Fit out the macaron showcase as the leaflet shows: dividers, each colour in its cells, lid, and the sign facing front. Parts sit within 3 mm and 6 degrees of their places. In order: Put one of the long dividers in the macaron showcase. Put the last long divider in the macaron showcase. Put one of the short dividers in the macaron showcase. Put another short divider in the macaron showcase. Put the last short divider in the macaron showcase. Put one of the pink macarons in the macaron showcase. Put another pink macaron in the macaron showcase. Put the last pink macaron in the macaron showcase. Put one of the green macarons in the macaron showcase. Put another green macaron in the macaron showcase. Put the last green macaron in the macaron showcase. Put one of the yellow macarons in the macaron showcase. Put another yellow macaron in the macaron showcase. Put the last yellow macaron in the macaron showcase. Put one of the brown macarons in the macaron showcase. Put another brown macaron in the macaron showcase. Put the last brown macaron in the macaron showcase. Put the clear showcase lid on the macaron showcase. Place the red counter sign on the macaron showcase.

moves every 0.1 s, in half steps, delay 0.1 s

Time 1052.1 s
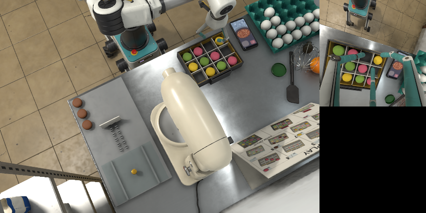C574 R549771406505599515596491525057t500465699i530518699m470518700e454693380

R378498449497484503500e394498456
R379498451497484503500e388500462
R379498451497482503500e388504467
R381498452496482502500e390504474
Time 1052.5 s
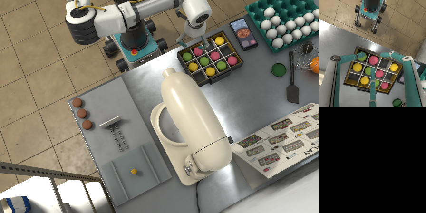C574 R527771397503599514594492534057t500465699i530518699m470518700e434692372

R381498452494482503500
R379498451494482503500
R379498451496480502500
R379498451496480502500e381518496
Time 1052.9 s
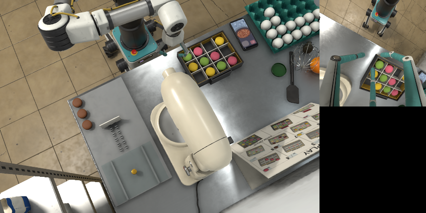C574 R505771388502599511589494544057t500465699i530518699m470518700e413693368

R381498452496480502500e383518503
R381498452494480503500e384518510
R381498452496480502500e385524516
R379498451496480502500
